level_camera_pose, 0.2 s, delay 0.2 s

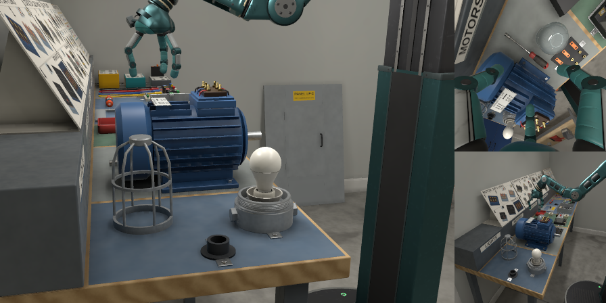R -176 138 1245, 1 100 0, 93 -1 36, 102, tips 0 -59 153, 51 30 152, -51 29 152. Base. Camera 387, 0 27 96, 100 -2 0
R456534561501600500593499536102t500500500i500500500m500500500 B500500500

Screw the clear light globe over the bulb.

R454546577499600500596501527102
